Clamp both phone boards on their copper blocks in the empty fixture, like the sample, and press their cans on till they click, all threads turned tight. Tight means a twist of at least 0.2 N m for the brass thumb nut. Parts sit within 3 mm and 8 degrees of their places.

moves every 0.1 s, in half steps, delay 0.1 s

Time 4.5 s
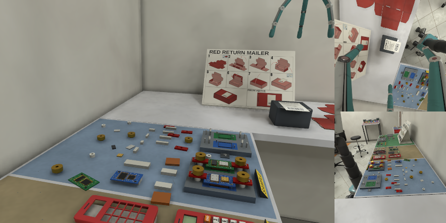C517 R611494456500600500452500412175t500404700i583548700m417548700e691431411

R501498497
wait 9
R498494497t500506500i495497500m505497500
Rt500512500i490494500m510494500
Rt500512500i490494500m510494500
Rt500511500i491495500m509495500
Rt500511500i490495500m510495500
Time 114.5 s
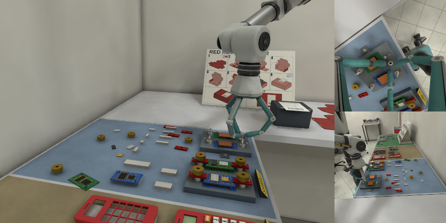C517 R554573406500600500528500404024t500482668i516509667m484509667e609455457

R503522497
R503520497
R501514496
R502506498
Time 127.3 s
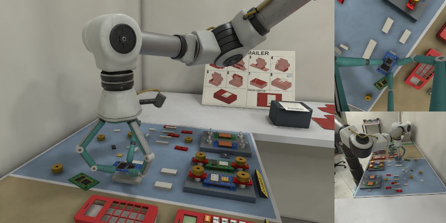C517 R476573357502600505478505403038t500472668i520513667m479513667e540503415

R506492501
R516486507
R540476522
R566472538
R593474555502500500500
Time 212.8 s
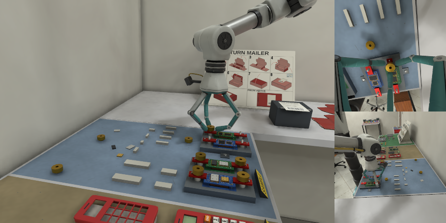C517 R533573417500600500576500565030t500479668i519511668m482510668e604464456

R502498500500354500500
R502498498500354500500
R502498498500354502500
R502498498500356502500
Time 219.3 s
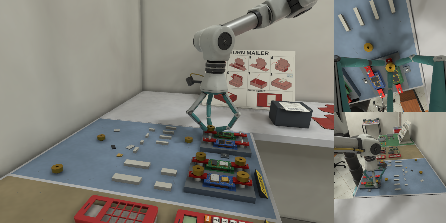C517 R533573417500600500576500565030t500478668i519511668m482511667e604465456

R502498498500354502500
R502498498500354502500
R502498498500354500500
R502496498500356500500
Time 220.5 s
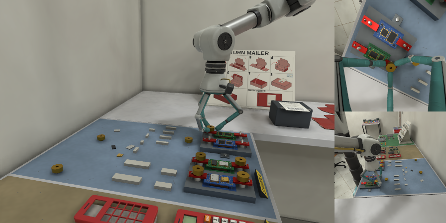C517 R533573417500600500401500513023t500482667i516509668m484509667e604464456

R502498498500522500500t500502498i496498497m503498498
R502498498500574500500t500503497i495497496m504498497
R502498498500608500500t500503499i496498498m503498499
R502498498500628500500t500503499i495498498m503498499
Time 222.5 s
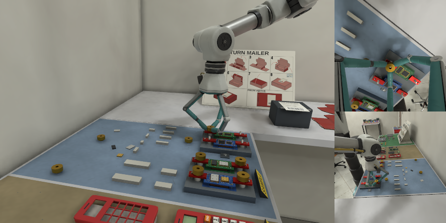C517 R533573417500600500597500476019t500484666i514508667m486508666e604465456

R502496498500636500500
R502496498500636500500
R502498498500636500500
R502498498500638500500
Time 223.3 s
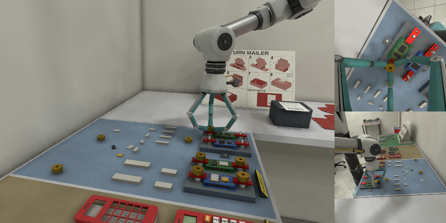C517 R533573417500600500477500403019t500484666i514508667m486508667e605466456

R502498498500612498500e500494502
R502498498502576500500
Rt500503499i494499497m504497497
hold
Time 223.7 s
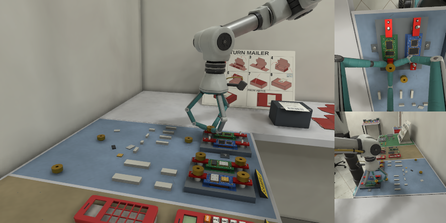C517 R533573417500600500427500432019t500484666i515508667m486508667e605466456

R502496498500504500500i494499498
hold
hold
R502498498500494500500t500501500i497499499m502498499
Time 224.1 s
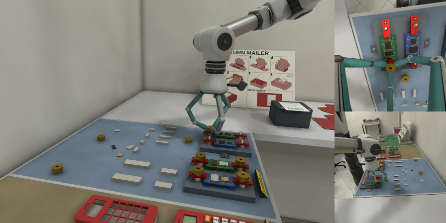C517 R533573417500600500425500434020t500484667i514509668m486508666e605466456

R502498498500482500500t500500499i500500499m501500500
R502498498500444500500t500499500i501500500m499501500
R502496498500404500500t500498500i501501500m499501500
R502496498500374500500t500498500i502501500m498501500
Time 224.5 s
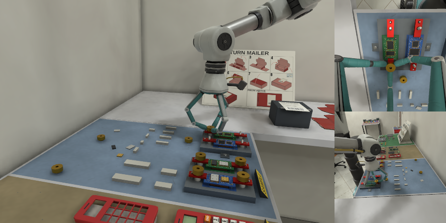C517 R533573418500600500437500422022t500483667i515509668m485509667e605466456

R500496498500360500500t500497500i503501500m498501500
R499496496500356502500m498501500
R499496496500354502500
R501498496500354502500t500499500m499501500
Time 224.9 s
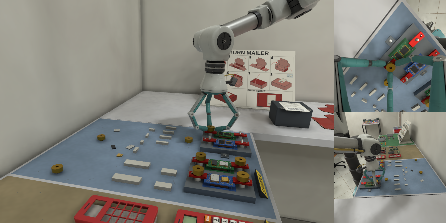C517 R533573418500600500520500402028t500480667i518510668m482510667e605466456

R501498496500354500500
R502498498500356500500t500499501
R502496498500356500500
R502498498500356502500
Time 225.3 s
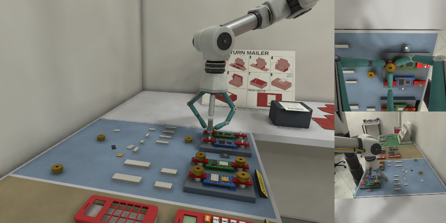C517 R533573417500600500586500449030t500479668i518510668m482511667e604465456

R503498495500354502500
R501498496500354502500m500500501
R502496498500354500500
R502496498500356500500
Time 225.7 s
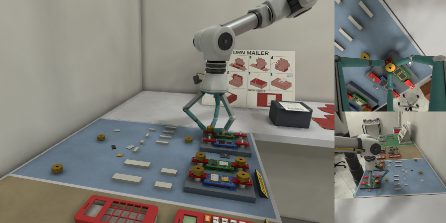C517 R533573417500600500596500529030t500479668i518510668m482511668e604465456

R503498497500356500500
R503498497500354500500
R502498498500354500500
R502498498500354502500
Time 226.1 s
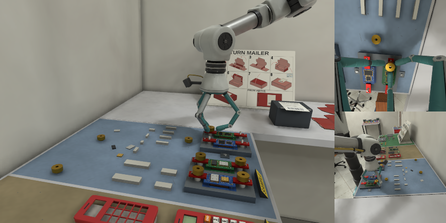C517 R533573417500600500543500590030t500479668i518510668m482511668e604464456

R502498498500356500500
R502498498500356500500
R502498498500356500500
R502498498498354500500
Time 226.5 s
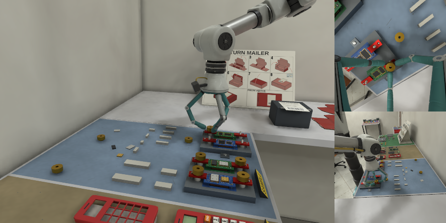C517 R533573417500600500473500596030t500479668i518510668m482511668e604464456

R502496498498354500500
R502496498500354500500
R502498498500360502500t500503500i497499500m503498500
R502498498500384502500t500503498i497498498m503498498
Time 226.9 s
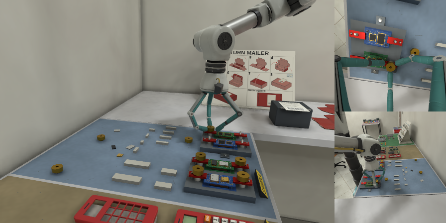C517 R533573417500600500407500536029t500479668i518510668m482510668e604463456

R502498498500416500500t500509495i489494494m510494494
R502498498500472500500t500501499i498499499m502499499
R502498498500522500500t500506498i492496496m507496497
R502496498500574500500t500505499i493496497
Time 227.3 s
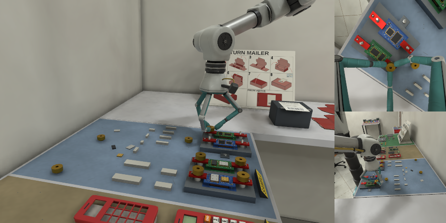C517 R533573417500600500400500508021t500483666i515509666m486508666e604463456

R502498498500606500500i493495497
R502498498500626500500i493496497m505497498
R502498498500634500500t500503498i494497497
R502498498500636500500t500503499i494498498m504498499e500494500
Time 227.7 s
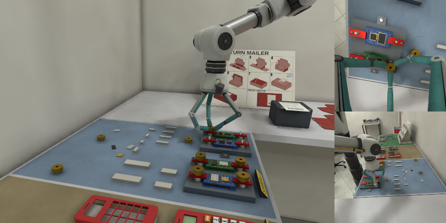C517 R533573417500600500425500566020t500484666i515508667m487508666e604464456

R502498498500636498500
R502498498500636498500
R502498498500636500500
R502498498500636500500t500502499i495499498m503498499
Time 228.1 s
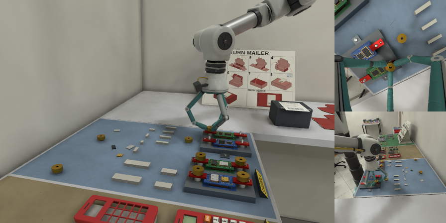C517 R533573417500600500484500599020t500484666i515508667m487508666e604463456

R502498498500636500500i495500498m502498499
R502498498500636500500
R502498498500638500500t500504498i493499497m504497498
R502498498500638500500t500511493i486493492m513493492
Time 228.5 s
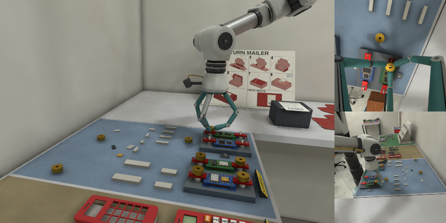C517 R533573417500600500558500582020t500483666i515508667m486508666e604464456

R502498498500636498500t500519487i477488485m522488485
R502498498500636498500t500521485i474486482m525486482
R502498498500636500500
R502498498502636500500t500519488
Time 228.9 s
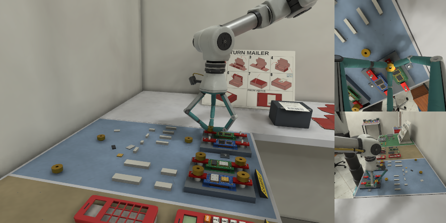C517 R533573417500600500598500518018t500486664i514508666m486508666e604465456

R503498497502636500500t500516492i474486481m526485481
R502498498500636500500
R502498498500636500500
R502498498500636500500
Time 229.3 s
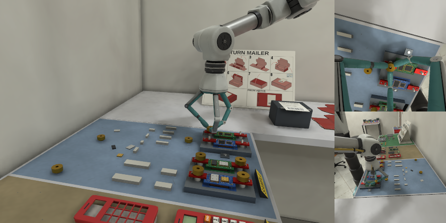C517 R533573418500600500582500443018t500487662i514509667m486508666e605466456

R502498498500636500500t500514494i476487482m525486482
R502498498500638500500t500509498i480490487m520489487
R502498498500634500500e502492502
R502498498500610500500t500511496i477489484m522487484
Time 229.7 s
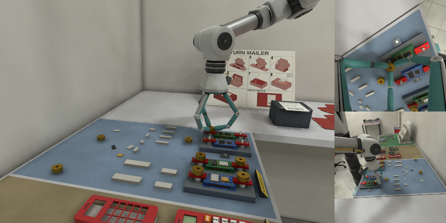C517 R533573418500600500510500400018t500487663i515508667m487509667e605466456

R502500498500582498500t500513495i474489481m524485481
R502500498500548498500t500514493i470489478m525482478
R503500497500524500500t500514494
hold
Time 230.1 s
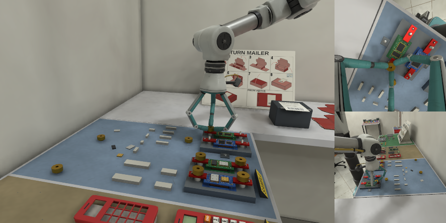C517 R533573418500600500474500403018t500488662i516506667m488511667e605466456

Rt500513495i469490478
hold
Ri468491477
R502500498500512500500
R502500498500534500500
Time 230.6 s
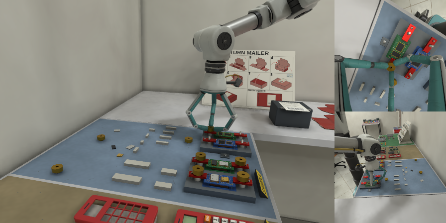C517 R533573418500600500473500404018t500488662i516506667m488511667e605466456

R503500497500554500500t500512496i468492476m524480477
R503500497500564500500
R503500497500556500500
R502500498500536500500t500511497i467493476m524479477
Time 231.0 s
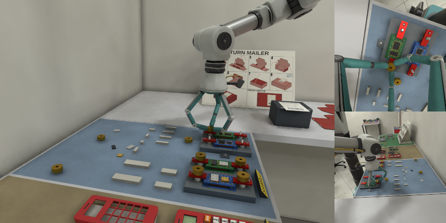C517 R533573418501600500448501415018t500488662i516506667m488511667e605466456

hold
hold
R502500498498504502500t500511498i466494475m524478476
hold
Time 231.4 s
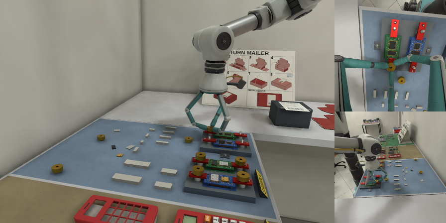C517 R533573418501600501439501421018t500488662i516506667m488511667e605467456

hold
Rt500510498i466495475m525477474
Rt500507499i475491482m521484482
Rt500502500i490498495m507493495
Rt500499500i500500501m500500501
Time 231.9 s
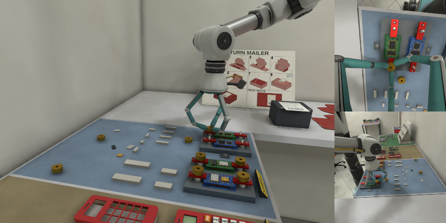C517 R533573418500600500438500421018t500488662i516506667m488511667e605466456

Ri501501500m499501500
Rt500498500i501501500m498501500
R502500498500500500500t500497501i501502500m497501500
hold
